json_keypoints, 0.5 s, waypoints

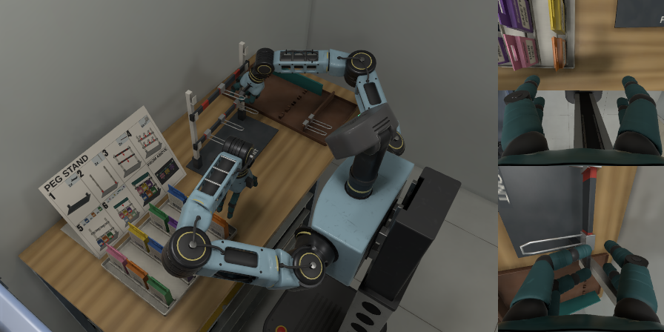R 623 -305 944, 40 0 -92, 92 6 39, 19, tips 19 6 120, 19 42 135, -19 43 131, -19 7 118. L 366 86 974, 6 -5 -100, 2 -100 5, 112, tips 19 66 131, 19 -66 131, -19 -66 131, -19 66 131. Base. Camera -84 669 2015, 36 -52 -77, -82 -58 0
{"right": {"points": [575.6, -305.0, 1053.9, 605.0, -306.5, 935.9, 641.0, -304.2, 951.4], "thumb": [18.9, 6.2, 119.9], "index": [18.6, 41.7, 135.4], "middle": [-18.6, 42.7, 131.1], "ring": [-18.6, 7.4, 118.4]}, "left": {"points": [359.0, 92.1, 1093.9, 367.0, 19.9, 977.9, 365.0, 151.4, 970.7], "thumb": [18.6, 66.1, 131.0], "index": [18.6, -66.1, 131.0], "middle": [-18.6, -66.1, 131.0], "ring": [-18.6, 66.1, 131.0]}, "base": [0.0, 0.0, 0.000]}

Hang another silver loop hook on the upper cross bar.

{"right": {"points": [529.3, -372.0, 1059.1, 507.1, -383.7, 940.1, 546.6, -383.3, 939.3], "thumb": [18.9, 6.6, 119.5], "index": [18.6, 42.6, 131.7], "middle": [-18.6, 42.9, 131.1], "ring": [-18.6, 7.6, 118.2]}, "left": {"points": [359.3, 91.3, 1094.1, 366.6, 20.1, 977.4, 364.5, 151.6, 971.3]}, "base": [-0.3, 0.0, 0.000]}
